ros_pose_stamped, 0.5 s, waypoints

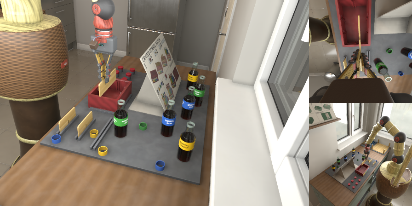R 461 -168 188, 1 -2 -100, 99 -10 1, 3. Base. Camera 747 -1034 649, -7 84 -53, 99 14 9
pose: {position: {x: 0.4613, y: -0.1680, z: 0.1878}, orientation: {x: 0.742, y: 0.670, z: -0.001, w: 0.009}}
gripper: {position: 0.0029}
base: {forward: 0.0000, left: 0.0000, turn_left: 0.000}

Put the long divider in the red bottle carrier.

pose: {position: {x: 0.4497, y: -0.0819, z: 0.1630}, orientation: {x: 0.742, y: 0.671, z: 0.002, w: 0.004}}
gripper: {position: 0.0004}
